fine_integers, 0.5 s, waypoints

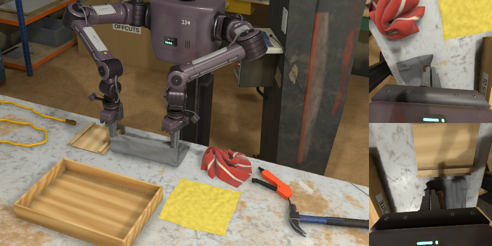R 477 -139 92, 0 0 -100, -100 -3 0, 2. L 462 126 108, 1 0 -100, 95 -30 1, 3. Base. Camera 1834 669 1114, -80 -29 -53, -37 93 3
47651,-13947,9204,-22538,21874,39,223,46185,12598,10802,25247,18569,54,255,0,0,0

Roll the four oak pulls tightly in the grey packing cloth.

45290,-14077,8581,-22531,21874,42,399,42797,12565,9749,27838,14478,74,439,88,-6,0
